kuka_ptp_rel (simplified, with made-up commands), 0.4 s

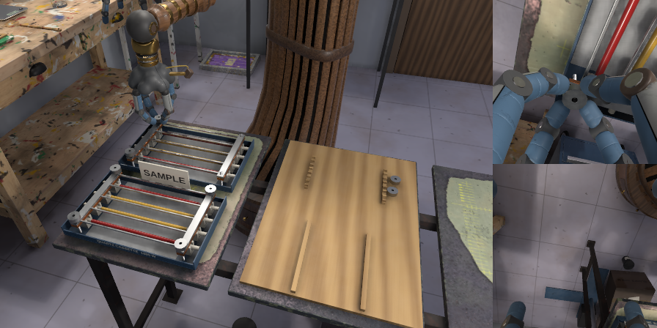R joints 84 65 -101 133 64 -100 -41, 462 -353 237, 0 0 -100, 0 100 0, 195, tips 0 -110 179, 109 0 179, 0 109 179, -109 0 179. L joints -70 49 92 93 -49 -91 -106, 629 77 68, 0 0 -100, -14 99 0, 24, tips 0 22 179, 22 0 179, 0 -22 179, -21 0 179. Torso joints 489. Camera 1049 1027 730, -48 -59 -65, -77 63 -1

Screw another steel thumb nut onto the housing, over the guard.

R: PTP_REL {A1 0.01, A2 0.00, A3 0.00, A4 0.06, A5 -0.01, A6 -0.02, A7 0.04}
L: PTP_REL {A1 -0.17, A2 0.56, A3 -0.96, A4 1.77, A5 -0.63, A6 -1.84, A7 -0.56}
L: GRIP(31.5)
L: SET_thumb({thumb_x 0.0, thumb_y 4.7, thumb_z -0.3})
L: SET_index({index_x 4.5, index_y 0.2, index_z -0.3})
L: SET_middle({middle_x 0.2, middle_y -3.8, middle_z -0.7})
L: SET_ring({ring_x -4.2, ring_y 0.1, ring_z -0.4})
